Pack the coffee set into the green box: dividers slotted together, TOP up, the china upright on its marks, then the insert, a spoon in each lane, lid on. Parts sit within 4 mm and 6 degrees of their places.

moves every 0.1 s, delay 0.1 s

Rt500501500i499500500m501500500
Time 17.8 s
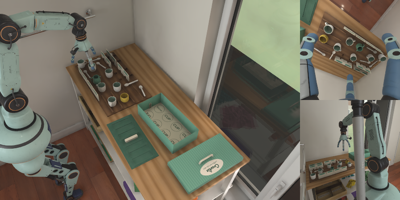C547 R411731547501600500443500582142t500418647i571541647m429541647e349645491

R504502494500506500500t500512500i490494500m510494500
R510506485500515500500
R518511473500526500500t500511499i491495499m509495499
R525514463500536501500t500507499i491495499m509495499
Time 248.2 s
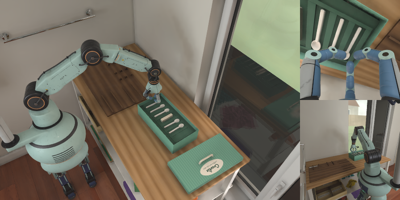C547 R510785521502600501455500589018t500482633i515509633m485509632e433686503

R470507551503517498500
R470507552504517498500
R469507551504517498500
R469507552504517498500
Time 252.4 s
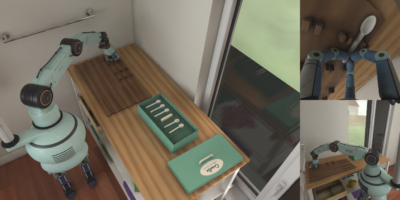C547 R435811654529593522581463546008t500486633i509505632m489507634e387722565

Ri496498500m506496499
Rt500501500i500499500m502498498
Rt500503498i498498498m504497495
Rt500504498i497498497m505496494
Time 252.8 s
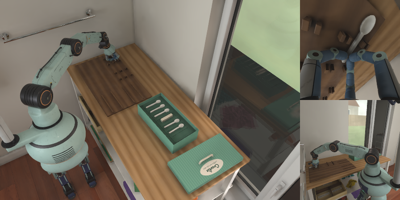C547 R435811654529593522581463546005t500485633i506504632m492506634e387721565

Rt500504498
hold
R500502500
hold
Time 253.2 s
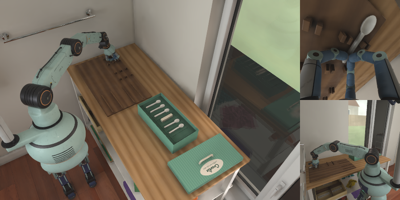C547 R435811654529593522581463546004t500486632i505503631m493507633e387721565

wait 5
R500502500
hold
R500498500
R500492500
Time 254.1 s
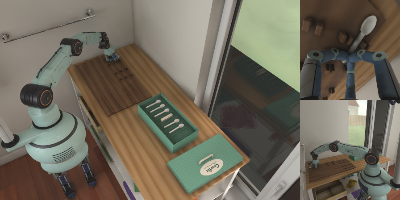C547 R435811654529593522581464546003t500486632i505503631m493506633e387722565

R500484500
R500479500
R500482500t500504498i496499498m506494496
Rt500505497i495498497m506494495
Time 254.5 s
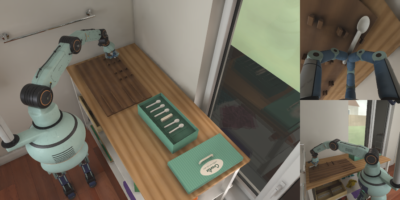C547 R435804654529593522581463546003t500486632i505502631m493506633e386717564

Rt500506497i494498497m507493494
hold
hold
R503487495500501500500
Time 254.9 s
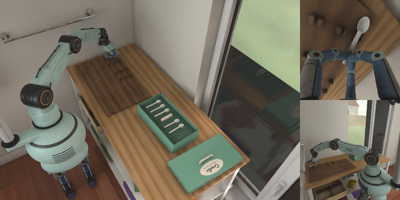C547 R435803654529593522581463546001t500487633i504500630m494507633e386716564

R507476488500504501500
R515477472500510503500
R522488458501515505500
R526492451501517506500
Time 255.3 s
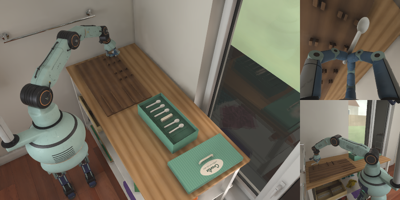C547 R439795645529594520586465538001t500487633i504500630m494507633e387706561

R526495449501517506500
R525496449502517505500
R525496450502517505500
R525496451502517505500
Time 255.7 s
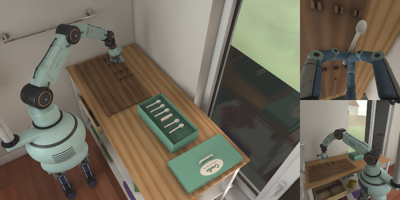C547 R450793623526595516595472513001t500487633i504500630m494507633e393691552

R526497451502518505500
R526496450502518504500
R526496449503517504500
R526496449504517504500
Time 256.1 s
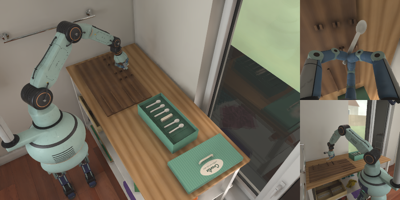C547 R462792601523596514597479486001t500487633i504500630m494507633e398681542

R526497450504517504500
R526496450504518503500t500506496m506491494
R526496449504518503500
R525496449504517502500
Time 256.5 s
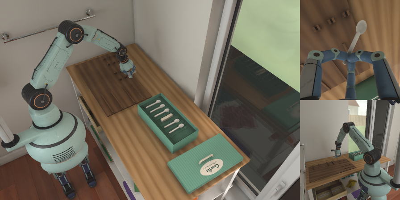C547 R473790578522596515590486460001t500487633i504500630m494507633e405675532

R525497450504517502500
R525497451505517502500
R526497449505517502500
R526497450505517501500
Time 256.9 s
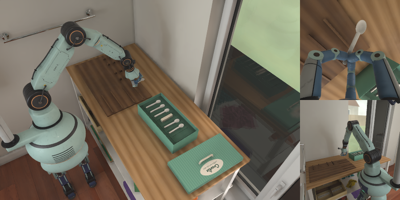C547 R484789556522596517577493437001t500487633i504500630m494507633e411671520

R525497452505517500500
R520497460504514500500
R515498468502511500500
R508499483501506500500
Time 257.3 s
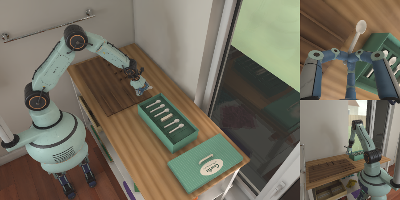C547 R494787537526595519561499421001t500487633i504500630m494507633e416669510

R503500495
hold
hold
B499500500
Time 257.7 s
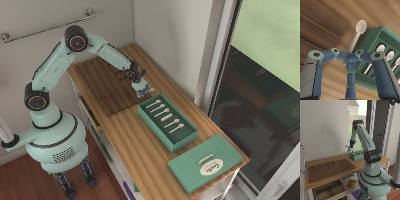C547 R495787534526595519558500419001t500487633i504500630m494507633e417669508

B494500500
Rm505490494 B486500500
B475500500
B465500500
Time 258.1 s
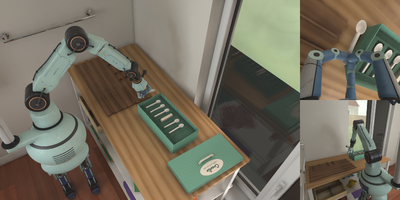C547 R497787531527595518558499419001t500487633i504500630m494507633e418669505

B456500500
R501500498 B449500499
B442500499
B438500500
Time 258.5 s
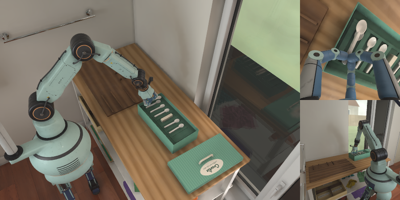C547 R508787513527595518558499419001t500487633i504500630m494507633e428669490

B436500500
B434500500
B434500500
B435500499
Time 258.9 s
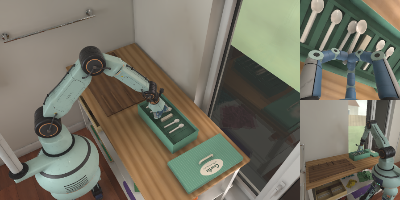C547 R523787488526595518558500419001t500487633i504500630m494507633e443669465

B438500499
B442500500
B449500500
B457500500
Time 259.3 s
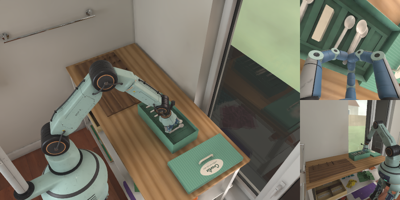C547 R538787465526595519558500418001t500487633i504500630m494507633e457669442

B465500500
B475500500
B484500500
hold
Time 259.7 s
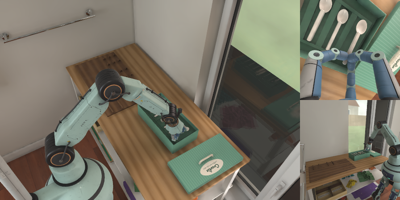C547 R545787453526595519558500418001t500487633i504500630m494507633e466669428

hold
hold
Rm504489495
hold
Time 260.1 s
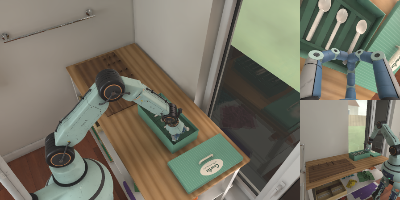C547 R545787453527595518558500418001t500487633i504500630m494507633e466669427

hold
hold
R500500501501500499500
R499498503505498494500
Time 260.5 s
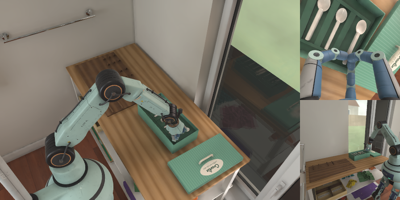C547 R545787453527595519558500418001t500487633i504500630m494507633e466669427

R498496503508497490500
R498498502507498490500
R499502501505499492500
hold
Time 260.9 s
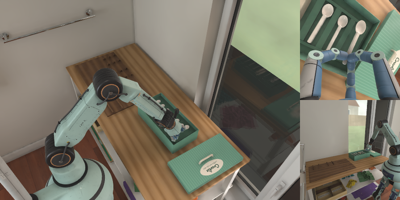C547 R544786455538588528560500420001t500487633i504500630m494507633e464667426

hold
hold
hold
R500509500502500498500
R500518499503500496500
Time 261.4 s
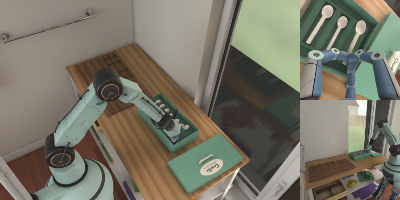C547 R545787455539587529561500420001t500487633i504500630m494507633e464667426

R500519499
R500514500
R500508500
hold
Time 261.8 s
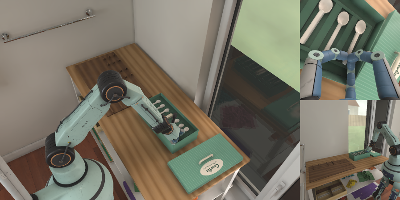C547 R545794455543585532561499420001t500487633i504500630m494507633e468670427

Rm507493493
hold
hold
R501502501501500501500
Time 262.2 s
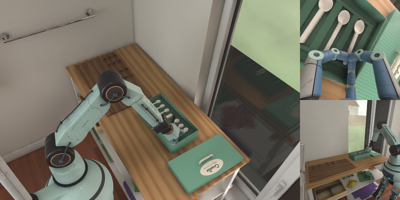C547 R544794454542585530561498420001t500487633i504500630m496507633e468670427

R501500501500500502500t500506497i494499497m506492494
R501498501499500502500
R501497501499500502500
R501497501499500502500i493499496
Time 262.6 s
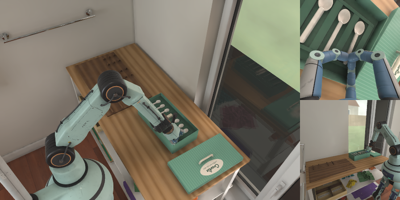C547 R544794454540587529561498421000t500489632i505500631m496506633e468670427

hold
hold
Rt500503499i495500498m504494496
Rt500501500i498501500m501496498
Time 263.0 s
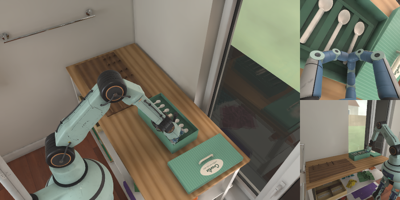C547 R544793454538588528561499421000t500489632i505500631m496506633e468670427

R500499500t500499500i502503500m498498498
R500498500t500496500i507506501m493501499
R500497500t500494500i511508501m490503499
R500495500
R500492500
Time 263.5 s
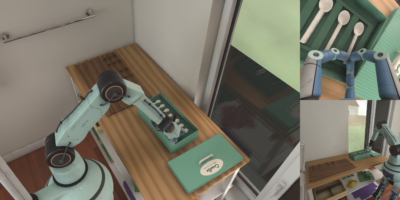C547 R544793454538588528561499421009t500485632i510505632m490506632e467670427

R500489500i502502500
R501485501499500501500
R503483503497499504500i499501500m501500500
R505490505494498508500m501500500
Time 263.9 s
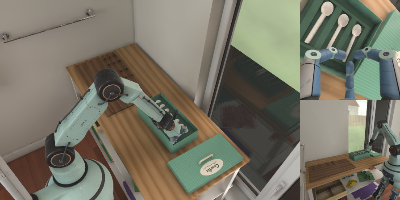C547 R545788455538588528561499421019t500482633i516508632m484509632e465667426

R508499505490498512500
R509504505488498514500
R510505505488498514500
R510505506487498515500
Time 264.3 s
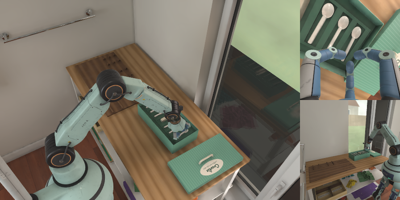C547 R547786457522596517564499423019t500482633i515509632m485509632e468671429

R510506506487498516500
R507507504492499511500
R502506501
R499503500
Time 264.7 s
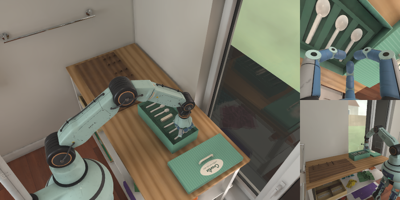C547 R550789458501600501565500424019t500482633i515509632m485509632e477685433

hold
hold
hold
R500509499499500500500
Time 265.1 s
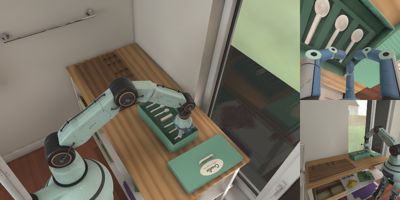C547 R550789458501600501565500424019t500482633i515509632m485509632e478685433

R499517499
R500518501
R500514501
R499508500
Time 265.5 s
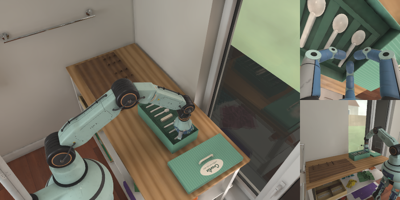C547 R550795458501600500565499424019t500482633i515509632m485509632e479688434

hold
hold
hold
Rt500505500i496497500m504498500
hold
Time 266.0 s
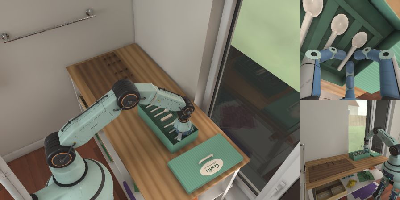C547 R550797458501600500565499424019t500482633i515509632m485509632e479689434

Rt500505500i496497500m504497500
Rt500499500i496497500m504497500
Ri500500499m504497500
Rt500499499i501500499m505497499
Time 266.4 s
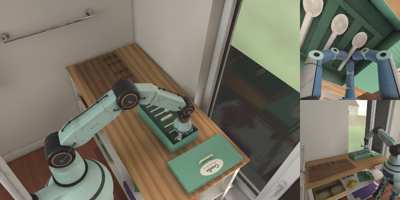C547 R550797458501600500565499424011t500486633i511507633m489507633e479689434

Rm505497499
Rt500502499i498498499m502498498
Rt500505498i494497498m503497497
Rt500507497i492495496m504496495
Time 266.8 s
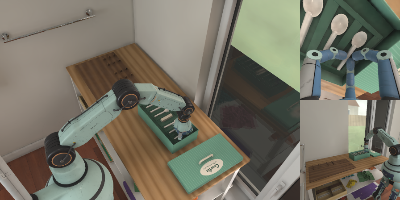C547 R550797458501600500565499424009t500484633i512507632m493505633e479689434

Rt500506496m505495495
Rt500506496
Ri496495497m504494496
Rt500506497
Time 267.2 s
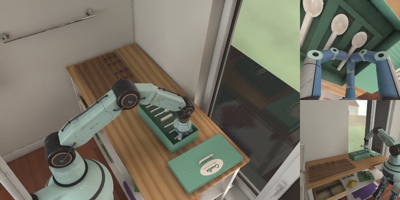C547 R550797458501600500565499424006t500485632i507506631m494506632e479689434

Ri497495497
hold
hold
hold
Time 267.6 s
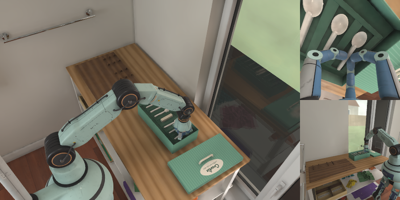C547 R550797458501600500565499424005t500485633i507506631m494506632e479689434

hold
R501500500500502500500i497494496m503493496
R501500501500504500500
R500500501500505500500
R500500501500505500500
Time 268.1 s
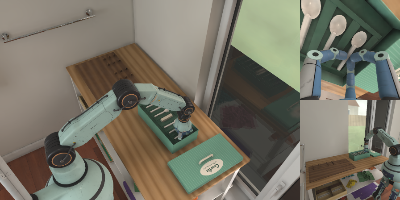C547 R550797458501600500562499422005t500485633i507506631m494505632e480689434

R501500501500505500500
R501500501500504500500
R500500501i498494497m502493497
hold
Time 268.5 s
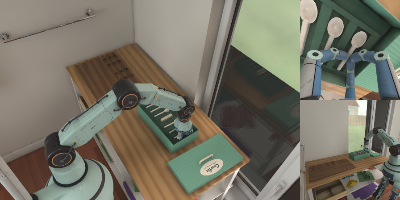C547 R550797459501600500557499418005t500485633i507506631m494505632e480689435

hold
hold
R500499500t500503498i499497498m501496498
R500498500t500500499i499500500m501500500
R500497500t500498500i502501500m498501500
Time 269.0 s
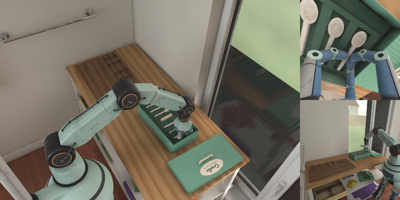C547 R550797459501600500557499418006t500485633i507505631m494505632e480689435

R500495500t500496500i504502500m496502500
R500492500t500488500i513507500m486508500
R500489500t500486500i517509501m482509500
R501482499t500490500
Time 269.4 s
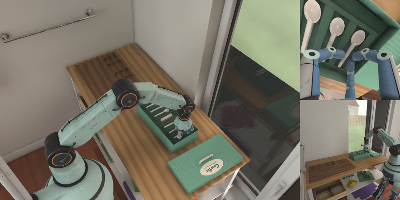C547 R550794459501600500557499418021t500477633i514509632m487509632e479688434

R504477496
R517483482499501499500
R531495467498502499500
R539507458498503499500
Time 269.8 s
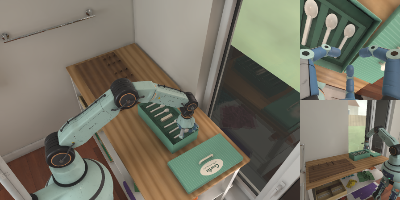C547 R555786454502600499556498417043t500470633i525515633m475515632e479685432

R542513455498503499500
R542514455498502498500
R541514455498502498500
R534512462498502498500
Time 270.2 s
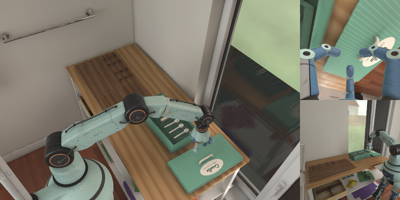C547 R573791434503600496553495415043t500470633i526515633m475515632e489698422

R526510472498501498500
R515508485
R505507496
R500504500
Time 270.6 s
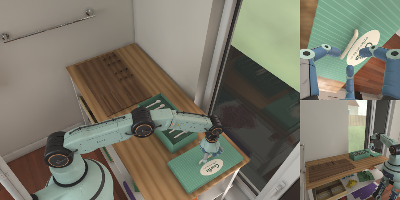C547 R583796423504600494552493415043t500470633i526515633m474515632e496712415

hold
hold
R500508500t500503500i496497500m504497500
R500516501
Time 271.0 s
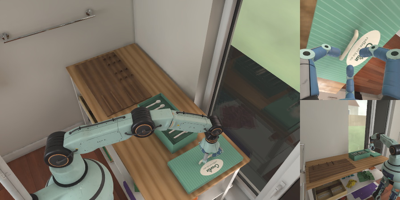C547 R583796423505600494552492415043t500470633i526515633m475515632e496712415

R500517501t500504500i496497500
R501513500t500505500i496498500m504498500
R500508500i496498500m504498500
R500503500t500504500i496498500m504498500
